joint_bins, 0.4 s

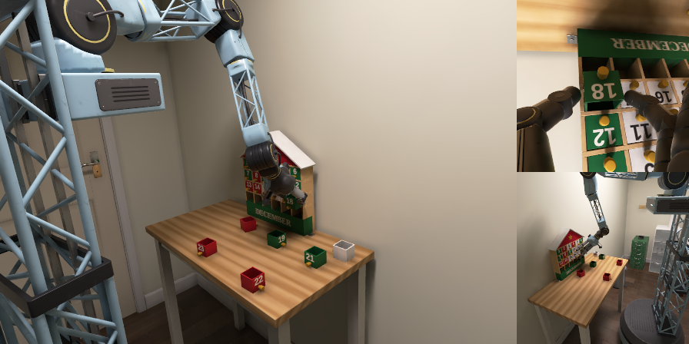R joints -5 77 -22 116 -20 -60 -55, 688 -130 160, 69 4 -73, 10 98 15, 60, tips 0 -43 176, 30 114 166, 0 40 178, -30 111 167. Torso joints 858. Camera -294 -697 562, 78 57 -25, 57 -82 -7

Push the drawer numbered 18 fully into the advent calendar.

136 126 132 139 114 112 133 101 128 128 128 128 131 126 128 128 128 128 134 123 128
